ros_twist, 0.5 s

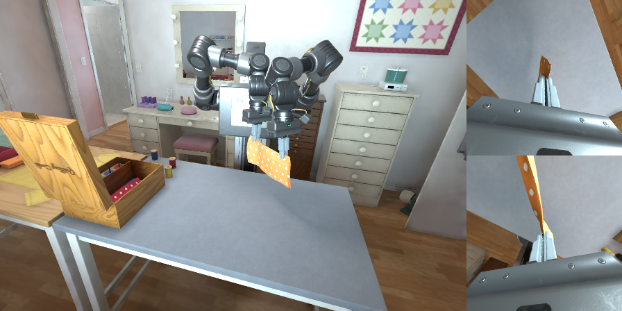R 455 36 258, 2 2 -100, 59 -81 0, 2. L 593 138 257, 13 10 -99, 58 -81 -1, 2. Base. Camera 1344 41 590, -90 -10 -42, -12 99 3

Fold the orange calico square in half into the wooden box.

right_twist: {linear: {x: 0.000, y: -0.001, z: 0.000}, angular: {x: 0.00, y: 0.00, z: -0.02}}
right_gripper: {position: 0.000}
left_twist: {linear: {x: 0.001, y: -0.001, z: 0.001}, angular: {x: 0.00, y: 0.00, z: 0.00}}
left_gripper: {position: 0.000}
cmd_vel: {linear: {x: 0.002, y: 0.000}, angular: {z: -0.623}}
